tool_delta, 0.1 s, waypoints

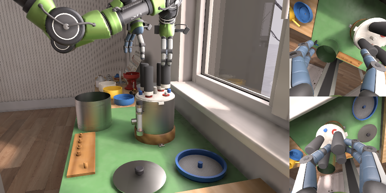R 81 113 832, -1 100 -1, -5 -1 -100, 30, tips 0 -23 145, 12 23 147, -12 24 147. L -47 96 992, -7 99 12, 53 14 -84, 120, tips 0 69 145, 12 -67 146, -12 -68 146. Base. Camera 452, 0 29 96, 100 1 0

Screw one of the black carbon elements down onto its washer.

R502485505501500500486t500512496i500490497m500489497 L499500500t500499500i500500500m500501500 B500500500
